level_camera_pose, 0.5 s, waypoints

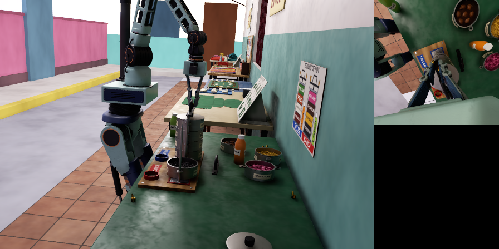R 43 290 1550, 0 100 1, 98 0 -21, 13. Base. Camera 548, 1 25 97, 100 -5 0
R511573638500600501598500479013 B500500500

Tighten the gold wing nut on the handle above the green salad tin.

R511572637499600501517501401000
